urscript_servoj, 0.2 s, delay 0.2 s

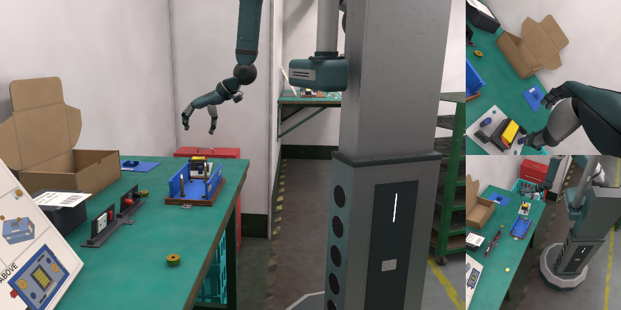R joints -66 47 127 -44 -12, 256 459 144, 20 16 -97, 24 95 21, 66, tips 15 7 125, 21 87 126, 4 87 126. Torso joints 787. Base. Camera -960 644 376, 94 -23 -26, -24 -97 -1
servoj([-1.1506, 0.8232, 2.2242, -0.7727, -0.2055])
rq_move(81)
set_thumb([0.015, 0.007, 0.125])
set_index([0.021, 0.087, 0.126])
set_middle([0.004, 0.087, 0.126])
set_torso([0.787])
set_base([0.000, 0.000, 0.0000])

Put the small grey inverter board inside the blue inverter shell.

servoj([-1.1519, 0.8093, 2.2309, -0.7659, -0.2045])
rq_move(80)
set_thumb([0.015, 0.006, 0.125])
set_torso([0.746])
set_base([0.000, 0.000, -0.0001])
